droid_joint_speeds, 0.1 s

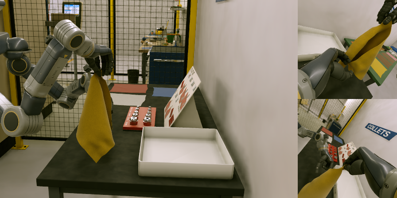R joints 24 78 -14 71 85 -103 -33, 542 -137 346, 13 40 -91, 28 86 42, 0, tips 14 44 124, 22 50 126, 5 48 126, -12 47 122, -28 49 110. L joints 29 50 -61 97 67 -49 56, 514 -76 171, -17 -87 -45, -98 20 0, 28, tips 15 -25 124, 24 -68 126, 6 -68 125, -9 -40 66, -21 -39 60. Torso joints 537. Base. Camera 771 -1197 554, -5 96 -27, 100 6 2

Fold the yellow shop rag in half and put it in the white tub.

[0.00, 0.00, 0.00, 0.00, 0.00, 0.00, 0.00, 1.00, 0.000, 0.000, 0.000, 0.000, 0.000, 0.000, 0.000, 0.000, 0.000, 0.000, 0.000, 0.000, 0.000, 0.000, 0.000, 0.00, 0.00, 0.00, 0.00, 0.00, 0.00, 0.00, 0.71, 0.000, 0.000, 0.000, 0.000, 0.000, 0.000, 0.000, 0.000, 0.000, 0.000, 0.000, 0.000, 0.000, 0.000, 0.000, 0.000, 0.000, 0.000, 0.00]
